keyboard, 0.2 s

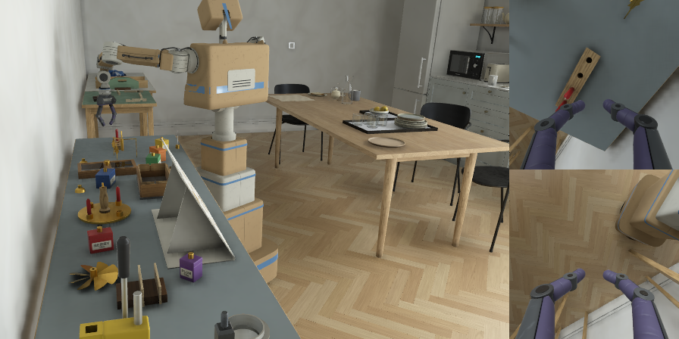R -161 498 2940, 0 100 0, -36 0 -93, 26, tips 0 -22 146, 0 21 146. L -745 523 2320, 0 100 0, -62 0 -78, 26, tips 0 22 146, 0 -21 147. Base. Camera 653, 1 31 95, 100 -3 0

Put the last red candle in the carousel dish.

R> a1 s1
